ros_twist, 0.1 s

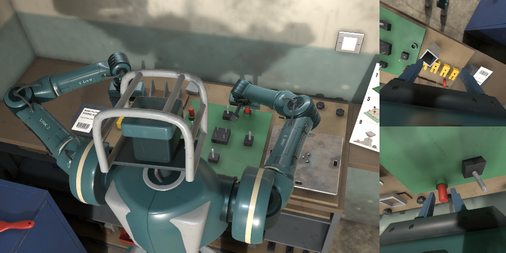R 631 -72 69, 47 0 -88, 0 100 0, 38. L 375 270 235, 1 0 -100, -20 98 0, 91. Base. Camera -475 -300 1280, 60 26 -76, 30 -95 -9

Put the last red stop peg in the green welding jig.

right_twist: {linear: {x: -0.034, y: -0.030, z: 0.169}, angular: {x: 0.00, y: 0.00, z: 0.00}}
right_gripper: {position: 0.038}
left_twist: {linear: {x: 0.083, y: 0.045, z: -0.053}, angular: {x: 0.00, y: 0.00, z: 1.41}}
left_gripper: {position: 0.051}
cmd_vel: {linear: {x: 0.000, y: 0.000}, angular: {z: 0.00}}
